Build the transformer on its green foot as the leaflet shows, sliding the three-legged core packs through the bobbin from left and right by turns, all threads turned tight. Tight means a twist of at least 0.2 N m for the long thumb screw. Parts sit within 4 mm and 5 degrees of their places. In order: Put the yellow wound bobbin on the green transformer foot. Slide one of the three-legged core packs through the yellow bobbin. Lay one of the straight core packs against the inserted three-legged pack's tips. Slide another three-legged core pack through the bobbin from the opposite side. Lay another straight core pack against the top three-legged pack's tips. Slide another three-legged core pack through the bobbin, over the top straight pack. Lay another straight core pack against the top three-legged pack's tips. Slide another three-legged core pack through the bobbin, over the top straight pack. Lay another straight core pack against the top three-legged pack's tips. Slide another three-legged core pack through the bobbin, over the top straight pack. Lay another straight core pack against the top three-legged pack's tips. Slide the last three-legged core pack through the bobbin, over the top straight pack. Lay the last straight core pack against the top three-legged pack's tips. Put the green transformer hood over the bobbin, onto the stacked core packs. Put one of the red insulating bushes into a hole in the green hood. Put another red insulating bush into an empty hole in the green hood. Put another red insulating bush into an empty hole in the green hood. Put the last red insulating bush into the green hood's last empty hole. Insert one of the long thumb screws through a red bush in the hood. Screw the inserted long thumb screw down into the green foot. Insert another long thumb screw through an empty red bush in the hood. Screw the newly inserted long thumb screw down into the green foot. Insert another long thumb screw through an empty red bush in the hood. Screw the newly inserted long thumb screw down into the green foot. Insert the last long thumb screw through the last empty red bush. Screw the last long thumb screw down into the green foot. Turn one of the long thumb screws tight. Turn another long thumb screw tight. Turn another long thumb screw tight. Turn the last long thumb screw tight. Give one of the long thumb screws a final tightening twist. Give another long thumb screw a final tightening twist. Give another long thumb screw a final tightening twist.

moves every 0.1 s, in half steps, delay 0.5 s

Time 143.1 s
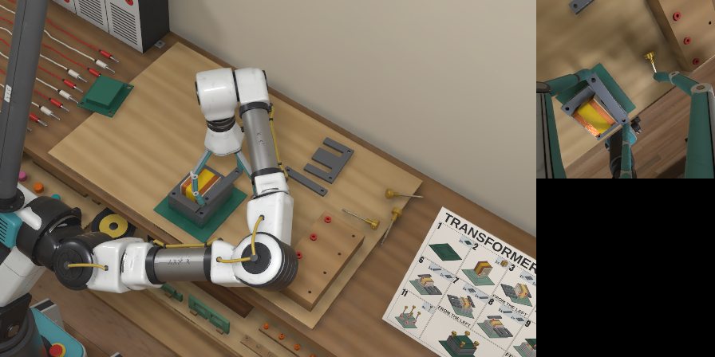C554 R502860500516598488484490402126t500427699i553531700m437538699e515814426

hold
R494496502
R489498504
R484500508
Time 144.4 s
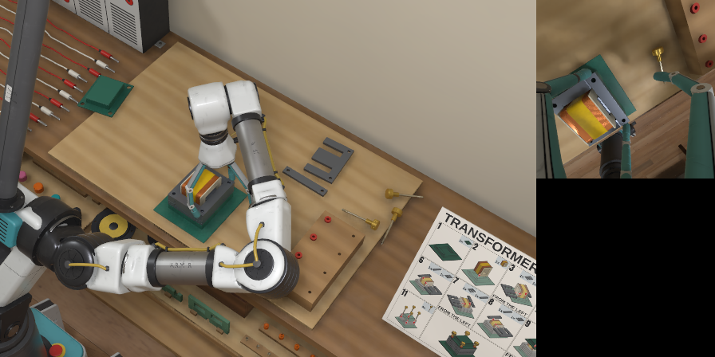C554 R498865501516598488488490401126t500427699i553531700m436539699e515814428

Rt500493500i514508499m493503500
Rt500496500m496501500
Rm500499500
Rt500501501
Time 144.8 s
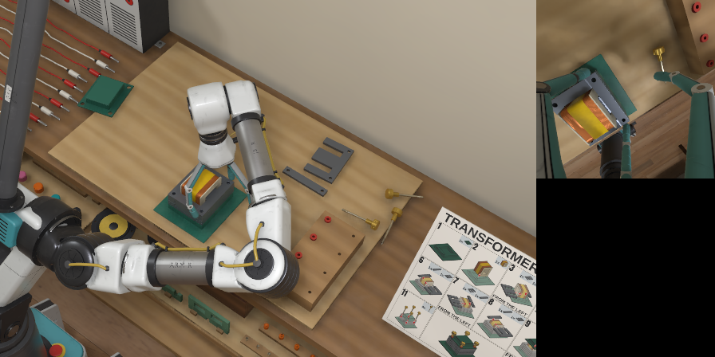C554 R498865501516598488488490401131t500425699i555532700m434540699e515814428

Ri501501500
hold
hold
hold
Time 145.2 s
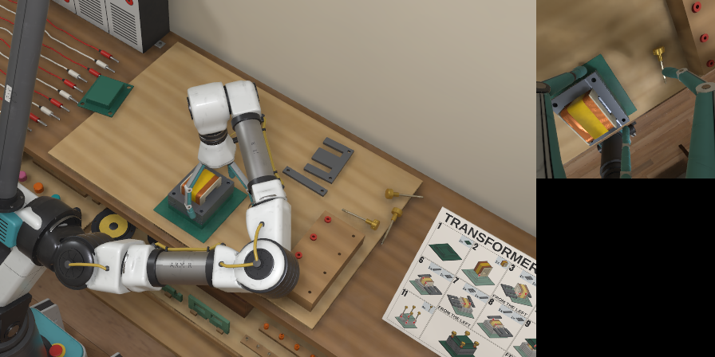C554 R498865501516598488488490401148t500419699i569540699m430541699e515814428

R499484498t500505500i495497500m506496500
R505470496501498497500t500510500i490494500m510494500
R516460503502486499500t500511499i489494500m511493500
R530462515503472501500t500511499i489494500m511493500
R552476529501452504500t500512500i489493500m511493500
R568494540501436504500t500513500i489493500m511494500e506516498
R578506546502426506500t500513500i489493500m511494500e508522497
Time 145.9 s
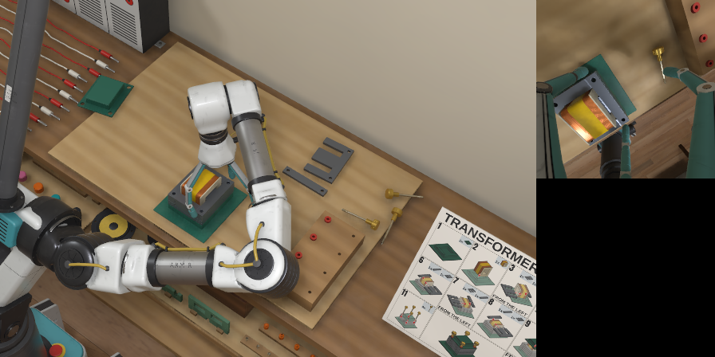C554 R499864500516598488488490401136t500425700i564537699m436537699e515813428

R581510547502424506500t500512500i489494500m511494500e506518500
R583512548502422506500t500512500i489494500m511494500
R583512548501422504500t500512500i490494500m511494500
R583510548499422504500t500512500i491495500m510494500
